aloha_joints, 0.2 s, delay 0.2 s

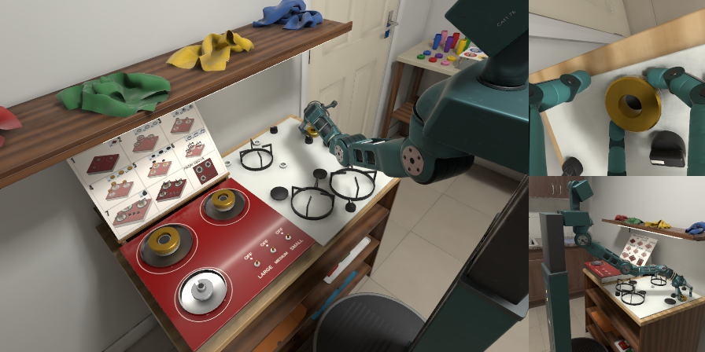R joints 27 50 43 -44 -34 -132, 671 -390 36, 29 -38 -88, -54 69 -48, 66, tips 0 -39 153, 37 21 153, -37 21 153. Torso joints 584. Base. Camera -42 585 834, 55 -50 -67, -71 -70 -6
[0.480, 0.872, 0.751, -0.769, -0.598, -2.303, 0.44, 0.000, -0.039, 0.153, 0.037, 0.021, 0.153, -0.037, 0.021, 0.153, 0.584, 0.000, 0.000, 0.000]

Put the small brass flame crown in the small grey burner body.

[0.480, 0.870, 0.755, -0.768, -0.599, -2.305, 0.31, 0.000, -0.031, 0.150, 0.022, 0.012, 0.149, -0.022, 0.012, 0.149, 0.584, 0.000, 0.000, 0.000]
